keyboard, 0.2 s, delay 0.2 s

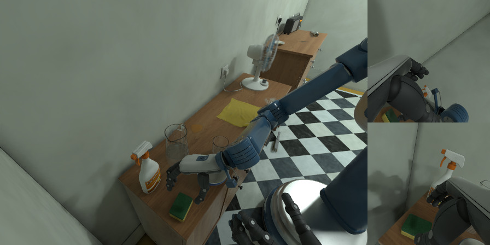R -11 650 334, -29 92 -25, -89 -16 43, 92, tips 21 10 177, 30 123 178, 6 124 178, -18 124 173, -39 127 155. L 198 462 192, -37 -17 91, 89 23 40, 136, tips 21 15 175, 30 -148 177, 6 -149 178, -18 -150 173, -40 -147 146. Camera 761, -1 66 75, 100 2 0

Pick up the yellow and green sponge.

R> a7 f25 s9
